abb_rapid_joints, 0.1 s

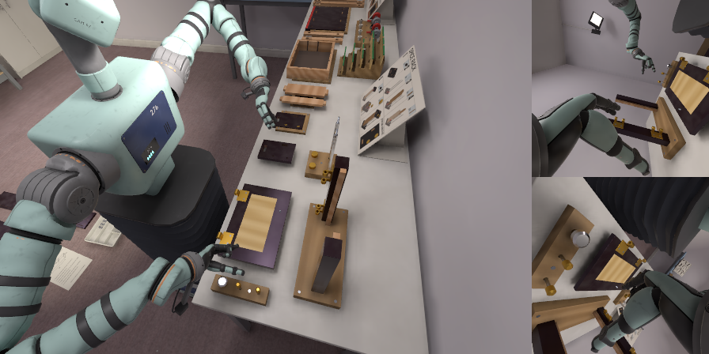R joints 2 77 -22 139 85 -38 -101, 351 -202 158, 86 29 -42, -47 77 -43, 60, tips 13 -11 103, 13 88 104, 5 37 62. L joints -24 103 4 137 22 17 18, 342 223 249, 59 -36 -72, -7 87 -49, 81, tips 13 10 103, 18 -89 104, 3 -90 105. Torso joints 329. Base. Camera 516 -396 795, -20 58 -79, 96 26 -6
T_ROB_R: MoveAbsJ [2.3,77.0,-21.9,138.5,85.3,-38.1,-100.6], vmax, fine, tool0;
T_ROB_R: g_MoveTo 60.2;
T_ROB_R: Set_thumb [12.7,-10.5,103.2];
T_ROB_R: Set_index [12.9,87.5,104.4];
T_ROB_R: Set_middle [5.0,37.0,62.4];
T_ROB_L: MoveAbsJ [-23.9,103.4,4.0,136.9,21.6,17.3,18.0], vmax, fine, tool0;
T_ROB_L: g_MoveTo 80.6;
T_ROB_L: Set_thumb [12.7,10.3,103.3];
T_ROB_L: Set_index [17.8,-89.1,104.2];
T_ROB_L: Set_middle [3.5,-89.6,105.2];
Set_torso [329.1];
Set_base [0.0,0.0,0.0];

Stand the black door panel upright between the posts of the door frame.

T_ROB_R: MoveAbsJ [2.4,77.1,-21.8,138.6,85.3,-38.1,-100.5], vmax, fine, tool0;
T_ROB_R: g_MoveTo 60.0;
T_ROB_R: Set_thumb [12.6,-10.3,103.3];
T_ROB_R: Set_index [13.7,89.0,104.3];
T_ROB_R: Set_middle [5.0,37.1,62.3];
T_ROB_L: MoveAbsJ [-17.8,101.1,-1.1,136.4,10.6,19.5,14.0], vmax, fine, tool0;
T_ROB_L: Set_index [17.8,-89.0,104.3];
T_ROB_L: Set_middle [3.5,-89.5,105.3];
Set_base [0.0,0.1,0.0];
